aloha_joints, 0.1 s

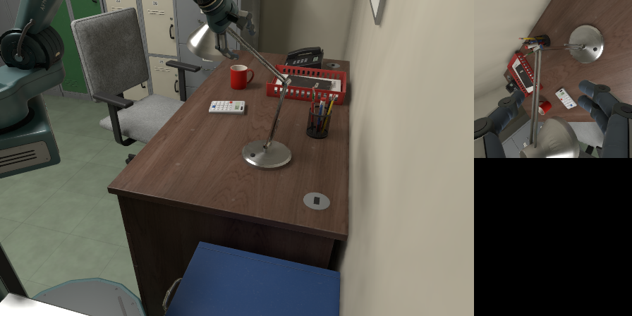R joints -41 70 22 86 38 46 122, 611 -45 526, 63 14 -76, -76 -9 -64, 58, tips 0 -38 122, 10 34 123, -10 34 123. Torso joints 739. Camera 168 -785 777, 42 71 -56, 87 -50 2
[-0.711, 1.228, 0.391, 1.509, 0.655, 0.801, 2.123, 0.55, 0.000, -0.038, 0.122, 0.010, 0.034, 0.123, -0.010, 0.034, 0.123, 0.739]

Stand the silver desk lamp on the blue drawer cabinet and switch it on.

[-0.695, 1.192, 0.467, 1.482, 0.831, 0.820, 2.095, 0.49, 0.000, -0.035, 0.122, 0.010, 0.030, 0.123, -0.010, 0.030, 0.123, 0.739]
